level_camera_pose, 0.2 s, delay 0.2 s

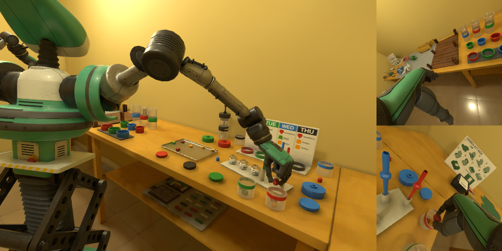R 301 319 564, -1 100 -1, 84 0 -54, 6, tips 15 32 124, 15 62 125, 6 45 63, -10 43 56, -22 42 51. L -821 68 1091, 0 100 0, -15 0 -99, 96, tips 15 12 123, 21 -106 124, 4 -106 125, -13 -107 122, -28 -104 102. Base. Camera 408, 1 25 97, 100 -5 0
R575580391499600499584500446006t500500500i500500500m500500500r500500500l500500500 L295517523500600500485500401096t500500500i500500500m500500500r500500500l500500500 B500500500

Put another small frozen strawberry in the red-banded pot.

R577580388500600500585500447000t500505499i501495499m500500502r500500501l500500501
